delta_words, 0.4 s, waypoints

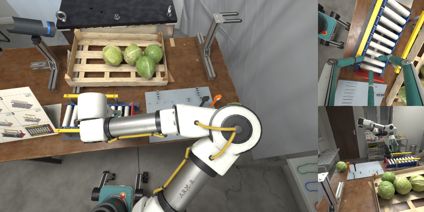R -220 688 238, -14 97 20, 11 -18 98, 47, tips 0 -29 199, 26 15 200, -26 15 200. Base. Camera 868, 3 91 41, 100 -3 0

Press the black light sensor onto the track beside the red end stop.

R right 157 up 1 away 46 tipnear 4 ccw 1 tipright 3t500500500i500500500m500500500 B500500500
